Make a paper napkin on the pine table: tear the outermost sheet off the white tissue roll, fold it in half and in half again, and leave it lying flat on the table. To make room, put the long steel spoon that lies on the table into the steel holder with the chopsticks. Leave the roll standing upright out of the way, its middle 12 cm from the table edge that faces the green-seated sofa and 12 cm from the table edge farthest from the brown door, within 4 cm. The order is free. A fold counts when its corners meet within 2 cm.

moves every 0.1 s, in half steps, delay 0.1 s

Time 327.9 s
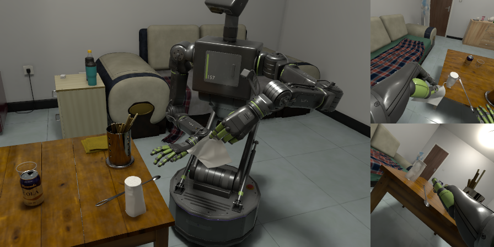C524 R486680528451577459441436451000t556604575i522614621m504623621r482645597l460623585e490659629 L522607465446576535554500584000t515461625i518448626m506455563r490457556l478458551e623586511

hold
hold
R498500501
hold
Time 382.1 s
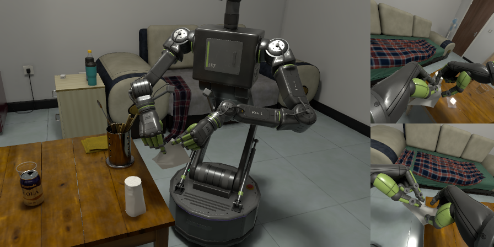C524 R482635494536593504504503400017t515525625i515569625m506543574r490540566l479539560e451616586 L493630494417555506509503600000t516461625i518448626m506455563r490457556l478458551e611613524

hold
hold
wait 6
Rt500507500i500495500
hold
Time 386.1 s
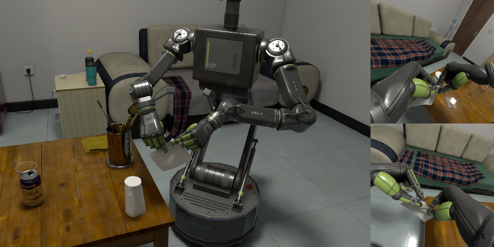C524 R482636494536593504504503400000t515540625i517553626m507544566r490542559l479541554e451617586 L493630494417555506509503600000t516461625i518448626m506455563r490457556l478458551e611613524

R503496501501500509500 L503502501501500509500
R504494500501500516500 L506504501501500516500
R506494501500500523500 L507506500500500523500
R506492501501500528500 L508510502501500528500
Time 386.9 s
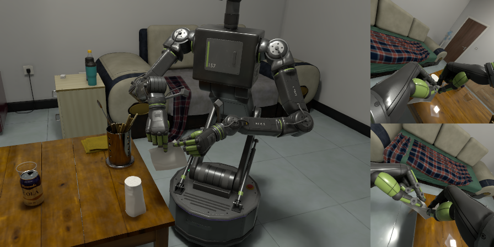C524 R483635494509599505503505400000t515540625i517553626m507544566r490542559l479541554e452613581 L494632494405530507508504600000t516461625i518448626m506455563r490457556l478458551e615625536

R503498501500500512500 L504504502500498512500
R501496502500500507500 L501500502500498507500
Li501512496
R501498502500500500500
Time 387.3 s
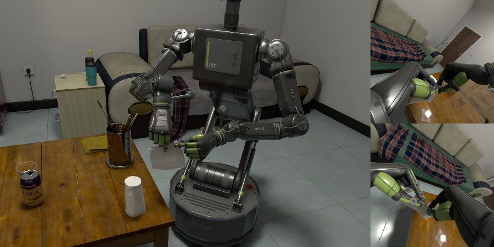C524 R483635494498600506502506400000t515540625i517553626m507544566r490542559l479541554e452612579 L495633494402520506507504600000t516461625i518448626m506455563r490457556l478458551e614630543

hold
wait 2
Li502511496
Lt500496498i500502499m500501503r500502502l500500501
Lt500508499i499490500m500502507r500501504l501502505
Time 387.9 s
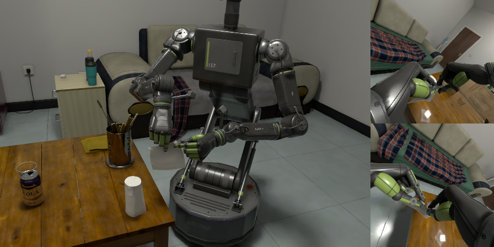C524 R483635494498600506502506400000t515540625i517553626m507544566r490542559l479541554e453612579 L495633494402519506507504600000t515461625i517448626m506455563r490457556l478458551e614631543

Lt500515500i498483500m500501507r500502509l501503506
Lt500515500i498483500m500500505l501502506
Lt500509500i499490500
Lm500500502r500500502
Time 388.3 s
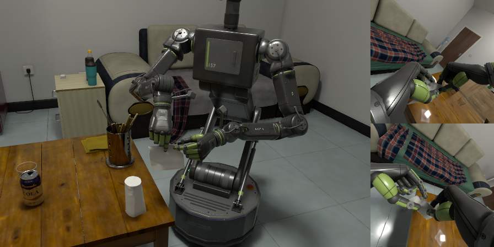C524 R483635494498600506502506400000t515540625i517553626m507544566r490542559l479541554e453612579 L495633494402519506507504600013t515473625i515434626m506457570r490459564l479461557e614631543

Lm500500502l500500501
Lm500500502
Lm500500502
hold
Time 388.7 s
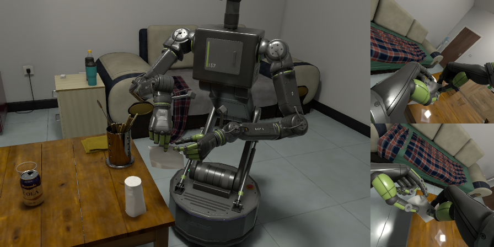C524 R483635494498600506502506400000t515540625i517553626m507544566r490542559l479541554e453612579 L495633494402519506507504600018t515476624i515430626m507457574r490459566l479461559e614631543

Li500501500
hold
L503496501
L508496502
L519494500
L532492499
L544490499497502499500
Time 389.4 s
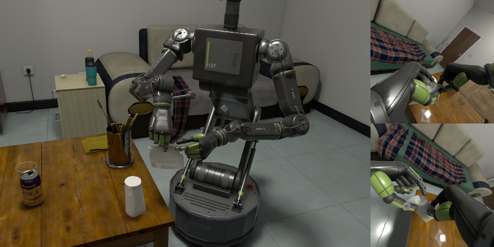C524 R483635494498600506502506400000t515540625i517553626m507544566r490542559l479541554e453612579 L497633494402519506507504600017t515476624i515431626m507457574r490459566l479461559e615630543

L548490501494502499500
L543494501489504497500
R499498503 L532500502482506494500
L518506503476510491500
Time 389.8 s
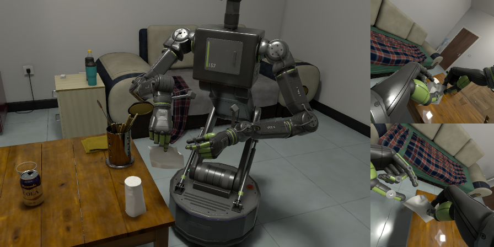C524 R483635494498600506502506400000t515540625i517553626m507544566r490542559l479541554e453612579 L507632493402521507509509599017t515476624i515431626m507457574r490459566l479461559e625627544

R495500503498502501500 L509510504470510490500
R488500507495504503500 L505512504466512491500
R484500512494504506500 L505512504466512491500
R477502516493506507500 L503512505466512491500
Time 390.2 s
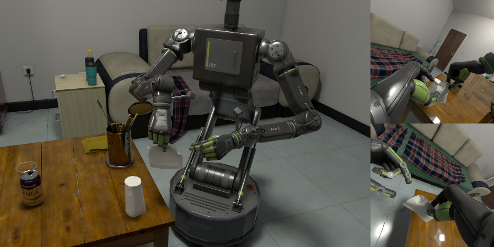C524 R482635494497600504501504400000t515540625i517553626m507544566r490542559l479541554e452612581 L510634494405529509518529594017t515476624i515431626m507457574r490459566l479461559e627627545

R471502518489508509500 L503512505468510489500
R468502520487510510500 L505512504468510489500
R469502519490510511500 L505514504466512491500
R473504517492508510500 L505514504465512489500
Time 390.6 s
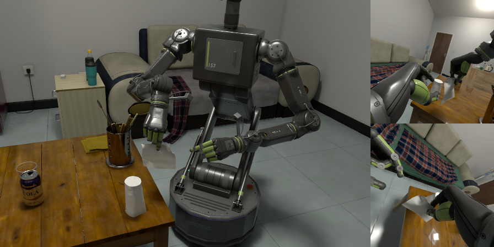C524 R476636497491600497495497400000t515540625i517553626m507544566r490542559l479541554e448614587 L511638495408539509529549582017t515476624i515431626m507457574r490459566l479461559e627628547

R478502514491506508500 L503512505465512489500e493508507
R484502512494504506500 L505512504466512491500e491510508
R491500508497502502500 L504512507468512489500e493508507
R495498503498502501500 L505512504468510489500e493504504
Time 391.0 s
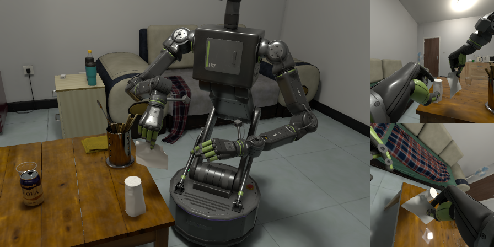C524 R471637500485598492490491401000t515540625i517553626m507544566r490542559l479541554e446616592 L512641495412548506540566563017t515476624i515431626m507457574r490459566l479461559e625630548

L503512505468512489500e494504501
L503514505466512491500e493504500
L504514507466512491500e494502499
R501498502 L506512506466512491500e496500498
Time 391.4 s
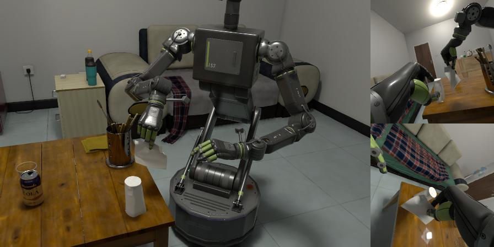C524 R470637501484598492490490401000t515540625i517553626m507544566r490542559l479541554e446616592 L513645496417555500550576541017t515476624i515431626m507457574r490459566l479461559e624631549

L505512504468510489500e496500498
L503510505470510490500
L503510505474510492500
L502506503482506494500
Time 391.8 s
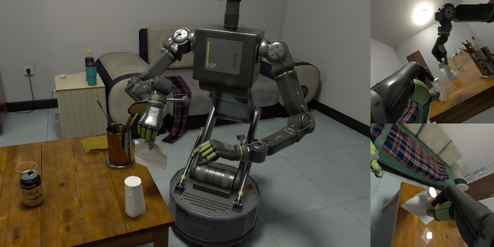C524 R470637501484598492490490401000t515540625i517553626m507544566r490542559l479541554e446616592 L514648496421560493559579517017t515476624i515431626m507457574r490459566l479461559e623631549

L502502503491502496500
L501500502496502498500
L501498502
hold
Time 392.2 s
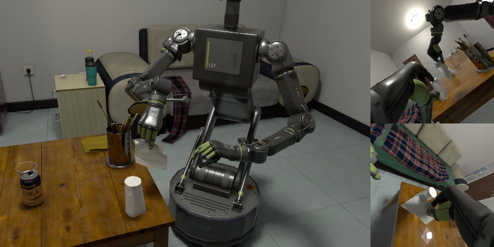C524 R470637501484598492490490401000t515540625i517553626m507544566r490542559l479541554e446616592 L514650497422562490561579508017t515476624i515431626m507457574r490459566l479461559e623630548

hold
R501500502 L499500503
R501508502e497510499 L499510503e498514504
R501524502e497526499 L501524502e498530501
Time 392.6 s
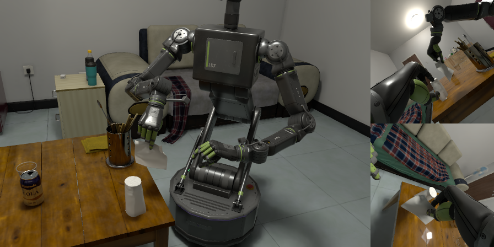C524 R470637500484598492490490401000t515540625i517553626m507544566r490542559l479541554e446616592 L514650497422562490562578508017t515476624i515431626m507457574r490459566l479461559e623630548

R499540503e498540501 L500540500e498540501
R501548502e502546503 L500548500e497544502
R500548500e502544503 L501548502e495544503
R500540500e501540502 L501540502e499542503
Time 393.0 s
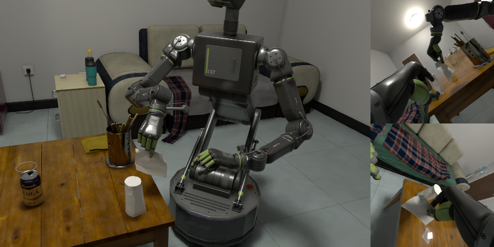C524 R470647501484598492490490401000t515540625i517553626m507544566r490542559l479541554e446624592 L514660497422562490562578508017t515476624i515431626m507457574r490459566l479461559e622638549

R499536503e498540501 L498536501e500540500
R499536503e498540501 L498536501e502540499
R500536500e500540500 L501536502e502540499
R500530500e499538498 L501530502e505536497
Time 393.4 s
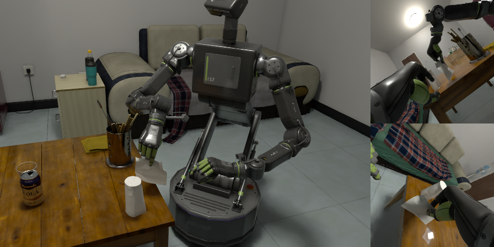C524 R470656501484598492490490401000t515540625i517553626m507544566r490542559l479541554e446633593 L514669497422562490562578508017t515476624i515431626m507457574r490459566l479461559e622648549

R501516502e498526497 L501516502e507526496
Le503510498
hold
hold
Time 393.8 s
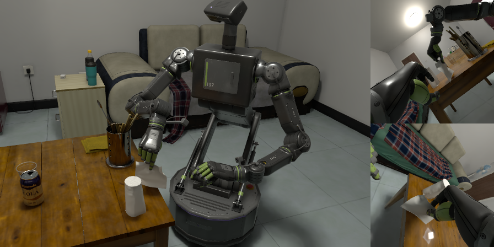C524 R470659501484598492490490401000t515540625i517553626m507544566r490542559l479541554e445638592 L514672497422562490561578508017t515476624i515431626m507457574r490459566l479461559e623653548

hold
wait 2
R499500503499498498500
R498502501496496498500
R499506498494496499500
